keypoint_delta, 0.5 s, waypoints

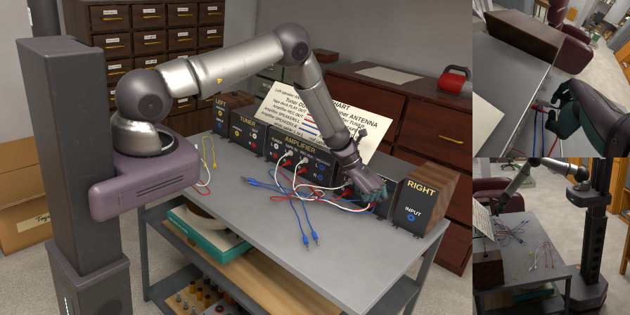R 452 630 984, 21 96 20, 69 0 -72, 5, tips 14 33 105, 18 60 107, 7 44 63, -10 42 56, -22 41 52. Base. Camera 697, 3 46 89, 100 -6 0

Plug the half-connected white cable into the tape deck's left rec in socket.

R499499499504500497497500504t503503502i500497501m500499511r500499509l501497508
